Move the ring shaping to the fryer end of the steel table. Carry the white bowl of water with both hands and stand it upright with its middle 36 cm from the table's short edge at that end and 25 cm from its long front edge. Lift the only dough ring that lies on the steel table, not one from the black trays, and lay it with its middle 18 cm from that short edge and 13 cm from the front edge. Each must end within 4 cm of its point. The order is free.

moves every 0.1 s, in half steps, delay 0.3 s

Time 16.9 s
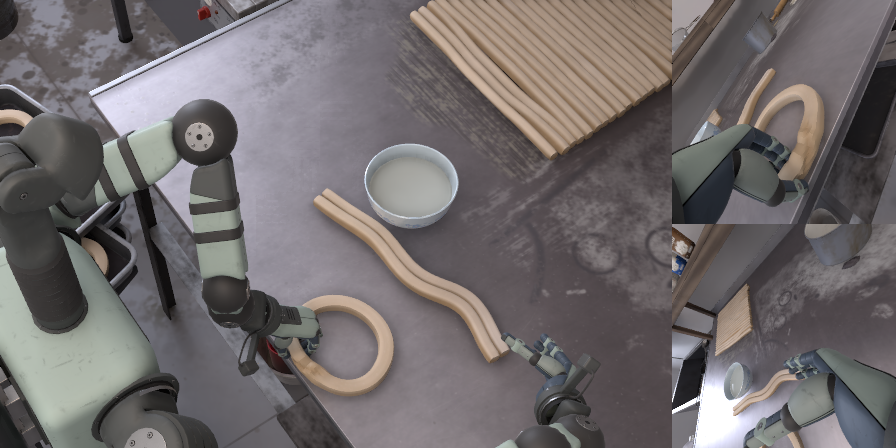C556 R562823423446511583564570532081t513490603i518589604m503590605r489590602e507794341 L481884452500600500404500473019t513483605i518450606m504452605r489453602e449782483

L606350533483500489500
L595346531482500487500m500503499r500502499
L571350525485502489500t500492498i500506498m500504499r500503499
L541368523488502492500
L512388526493500492500
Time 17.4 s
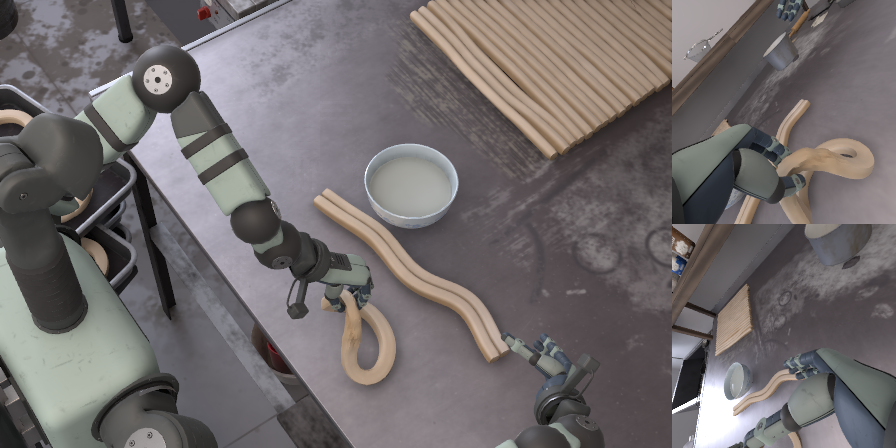C556 R561823423446511583564570532081t513490603i518589604m503590605r489590602e507794341 L505854458506599490404503473012t513477604i517452606m503453605r489457603e436767496

L487420539m500503499e462482523
L474442555
L460468575500498496500
L451482591503498490500
L440488612506496487500
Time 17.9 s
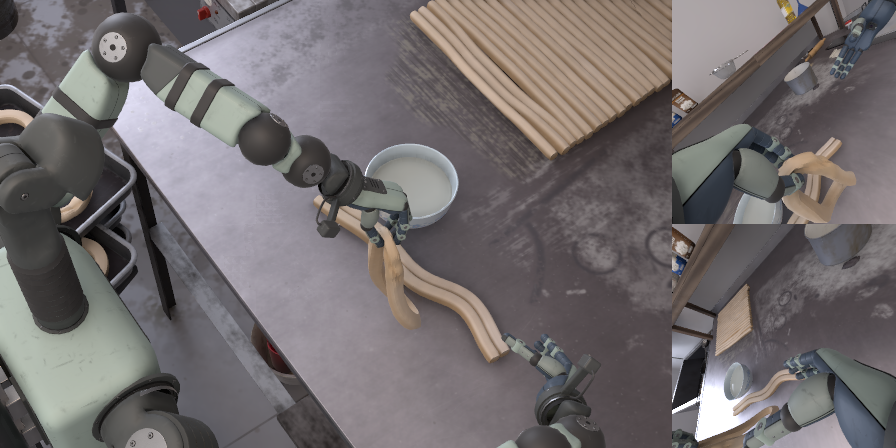C556 R562823423446511583564570532081t513490603i518589604m503590605r489590602e506794340 L515822466513597482404508473009t513476604i518453605m503455605r489459602e424758500

L431488629509496484500
L424488640513496482500r500501500e389540574
L419488650515496482500
L418490652516496481500
L420488652516496481500
